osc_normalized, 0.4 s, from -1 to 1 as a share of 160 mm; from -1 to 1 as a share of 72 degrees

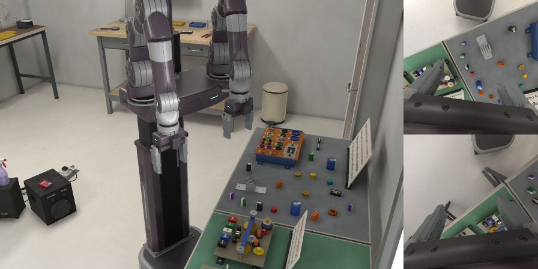R 322 -262 244, 0 0 -100, 0 100 0, 94. L 352 15 287, 0 0 -100, 0 100 0, 94. Base. Camera 1244 -851 938, -69 54 -47, 62 78 -1

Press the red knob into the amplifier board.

[-0.004, -0.003, -0.003, 0.000, 0.000, 0.000, -1.00, -0.001, -0.006, 0.000, 0.000, 0.000, 0.000, -1.00, 0.409, -0.169, -0.147]
